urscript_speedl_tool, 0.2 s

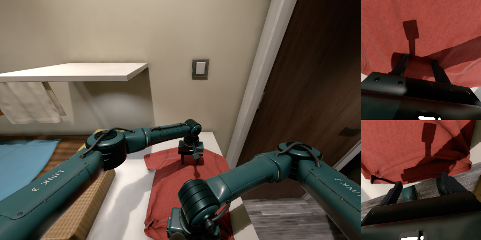R 31 461 113, -1 100 -1, 99 0 -12, 100. L 48 493 404, 0 100 0, -100 0 9, 60. Base. Head -1 31. Camera 508, 0 52 85, 100 0 0

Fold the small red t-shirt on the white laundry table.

speedl(in_tool([0.072, -0.022, -0.002, 0.00, 0.00, 0.00]), a=5) # right
rq_move(23) # right
speedl(in_tool([0.000, 0.000, 0.000, 0.00, 0.00, 0.00]), a=5) # left
rq_move(117) # left
set_base([0.000, 0.000, 0.00])
set_head([0.00, 0.00])
